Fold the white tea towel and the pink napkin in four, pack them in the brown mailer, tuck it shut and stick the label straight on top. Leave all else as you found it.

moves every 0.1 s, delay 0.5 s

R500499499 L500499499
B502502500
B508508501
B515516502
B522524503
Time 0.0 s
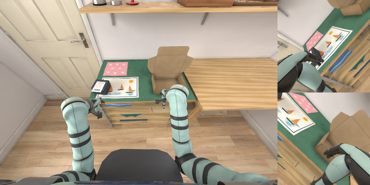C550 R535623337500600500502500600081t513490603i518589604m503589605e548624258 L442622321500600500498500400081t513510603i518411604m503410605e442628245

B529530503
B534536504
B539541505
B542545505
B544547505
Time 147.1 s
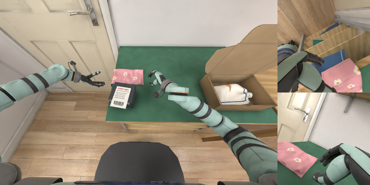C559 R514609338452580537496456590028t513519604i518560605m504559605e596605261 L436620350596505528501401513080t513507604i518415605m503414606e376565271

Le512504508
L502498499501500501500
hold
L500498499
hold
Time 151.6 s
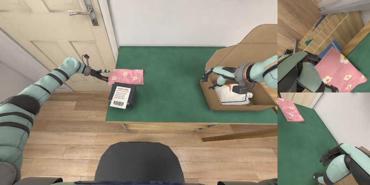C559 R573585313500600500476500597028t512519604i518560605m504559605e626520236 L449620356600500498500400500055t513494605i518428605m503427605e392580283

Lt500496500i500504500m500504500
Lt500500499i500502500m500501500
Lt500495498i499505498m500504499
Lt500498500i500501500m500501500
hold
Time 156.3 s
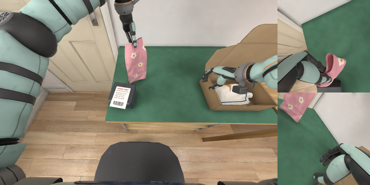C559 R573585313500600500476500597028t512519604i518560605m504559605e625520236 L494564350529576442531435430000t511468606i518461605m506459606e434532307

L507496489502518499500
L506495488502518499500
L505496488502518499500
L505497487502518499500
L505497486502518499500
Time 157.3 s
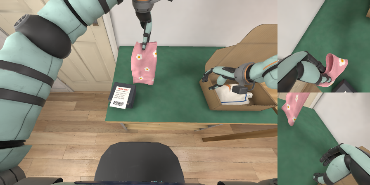C559 R573585313500600500476500597028t512519604i518560605m504559605e625520236 L504559339488584447478446419000t510468606i518461605m506459606e443533308

L502498483501518499500
L502498483502518499500
L502499483502518499500e498503500
L502499483501518499500
L502499483501518499500
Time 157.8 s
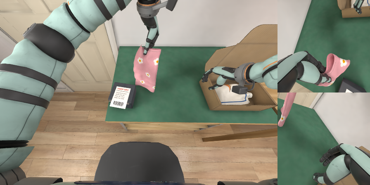C559 R573585313500600500476500597028t512519604i518560605m504559605e626520236 L505559332472586457451449430000t510468606i518461604m506459606e442537308

L502499484502518499500
L501499489501512499500
L500499495
L499498498500501500500
hold
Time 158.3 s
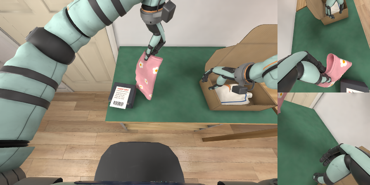C559 R573585313500600500476500597028t512519604i518560605m504559605e626520236 L507560323461588472428452449000t510468606i518461604m506459606e441539308

hold
hold
hold
hold
L498499499
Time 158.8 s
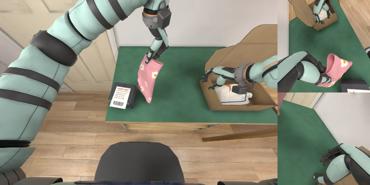C559 R573585313500600500476500597028t512519604i518560605m504559605e626521236 L507560320458588480421453460000t510468606i518461604m506459606e442541308

hold
hold
L499498498
hold
hold
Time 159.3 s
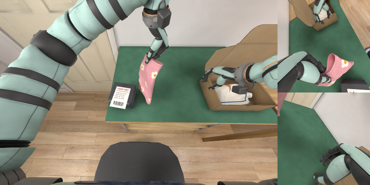C559 R573585313500600500476500597028t512519604i518560605m504559605e626521236 L507560320458588479421453460000t510468606i518461604m506459606e442541308

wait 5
R500494497e500498499 L499494498e497488498
R500486497501500500500e506506498 L499487497e491465494
R500478496e513518498 L498478497501500500500e490451489
R501473495501500500500e512514498 L499472497e494449486
R501472496e507505500 L499472498e497454486
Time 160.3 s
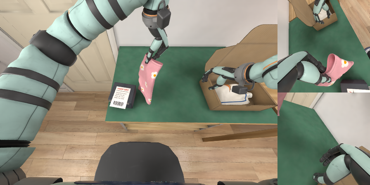C559 R573585313500600500476500597028t512519604i518560605m504559605e626521236 L507560320458588479421453460000t510468606i518461604m506459606e441541308

R500477498e505502502 L499477500e499466489
R499480500e503499503 L498481501e501473491
R499481501e502495503 L498481501e501474491
R499480499e501490502 L499480500e502472491
R499481498e500489502 L499482499e502474491
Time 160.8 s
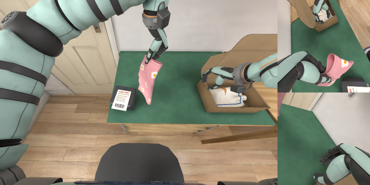C557 R573584317500600501476499597028t512519604i518560605m504559605e629529239 L507559323458588480422453460000t510468606i518461604m506459606e438529308

R499487499499500500500e500492503 L499488499500500499500e502480493
R499496500e499497504 L499496500e502492497
Le502498500
hold
L499496500500500500500
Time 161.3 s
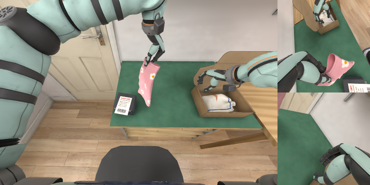C554 R573587324500600501476499597028t512519604i518560605m504559605e630540247 L507561331458588480421453460000t510468606i518461604m506459606e438525310

hold
hold
B500499500
B500495500
B500487500
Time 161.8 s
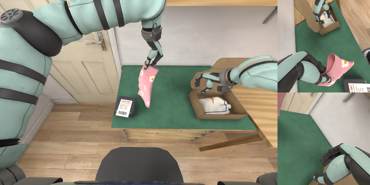C553 R573590327500600500476500597028t512519604i518560605m504559605e630543250 L507564334458589479421453460000t510468606i518461604m506459606e438524311

B500478500
B499470500
B499463500
B499456500
B499450500
